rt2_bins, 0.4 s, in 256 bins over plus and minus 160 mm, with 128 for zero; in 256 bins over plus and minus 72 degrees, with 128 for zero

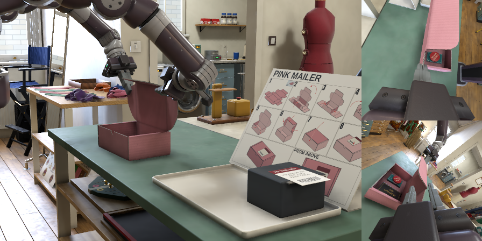R 564 -147 220, 12 97 -21, 55 11 83, 35. L 600 133 176, 3 -64 -77, -100 0 -3, 2. Base. Camera -126 -1273 357, 54 82 -18, 83 -55 0

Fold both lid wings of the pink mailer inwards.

0 142 111 126 91 171 95 161 128 128 128 128 128 128 255 128 128 128
